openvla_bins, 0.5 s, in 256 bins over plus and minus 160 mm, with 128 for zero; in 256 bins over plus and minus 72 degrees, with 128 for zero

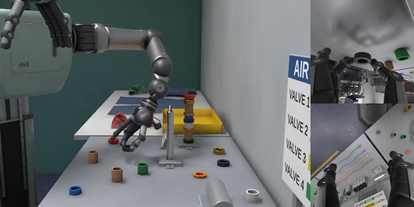R -267 -140 831, 0 98 18, 60 -14 79, 126, tips 0 -75 145, 23 74 147, 0 74 147, -23 74 147. L -96 150 1335, -46 87 -17, 56 14 -82, 38, tips 0 29 145, 23 -81 144, 0 -27 147, -23 -82 143. Base. Camera 445, 0 -98 -18

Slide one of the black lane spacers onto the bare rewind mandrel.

128 128 128 128 128 128 255 128 128 128 128 128 128 128 128 128 128 128 128 145 47 95 128 123 127 47 128 128 128 128 129 128 128 128 128 128 129 128 128 128 128
